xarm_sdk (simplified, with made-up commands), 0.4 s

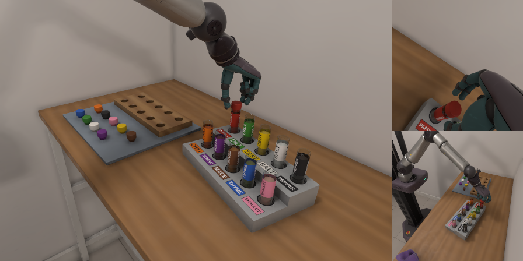R 713 23 145, 0 0 -100, 99 -10 0, 45, tips 15 17 124, 24 77 125, 7 77 125, -10 41 62, -22 40 57. Base. Camera 184 -438 435, 57 67 -48, 77 -64 2
arm.set_servo_cartesian([712.5, 23.3, 144.6, -179.9, 0.2, 84.0])
arm.set_gripper_position(399)
arm.move_thumb(15.0, 16.6, 124.2)
arm.move_index(23.9, 76.6, 125.2)
arm.move_middle(6.7, 76.8, 124.9)
arm.move_ring(-9.9, 41.1, 62.4)
arm.move_little(-22.0, 40.1, 57.0)
base.move(0.0, 0.0, 0.0)

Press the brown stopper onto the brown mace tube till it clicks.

arm.set_servo_cartesian([669.9, 62.1, 177.4, -180.0, 0.2, 84.0])
arm.set_gripper_position(391)
arm.move_thumb(15.1, 16.5, 124.2)
arm.move_index(23.9, 76.7, 124.8)
arm.move_middle(7.0, 77.4, 124.9)
arm.move_ring(-9.9, 40.9, 65.2)
arm.move_little(-20.9, 39.7, 59.1)
